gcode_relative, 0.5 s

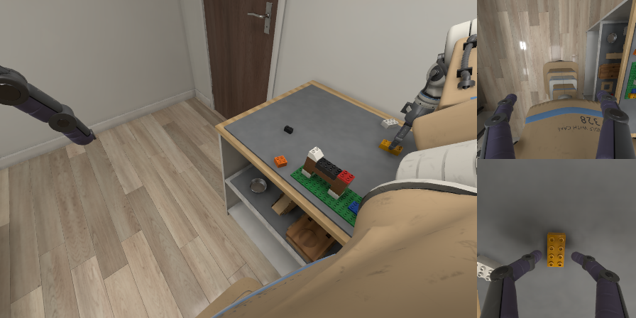R 147 -781 49, 0 0 -100, -14 99 0, 47, tips 0 -32 146, 0 32 146. L 279 51 399, 0 0 -100, 0 -100 0, 126, tips 0 75 146, 0 -74 147. Base. Head -38 48. Camera 87 -52 511, 53 -41 -74, -62 -79 0

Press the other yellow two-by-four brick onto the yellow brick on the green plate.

T1 G91 G1 X0.1 Y0.2 Z-13.9 A0.0 B0.0 C0.0 S47.5
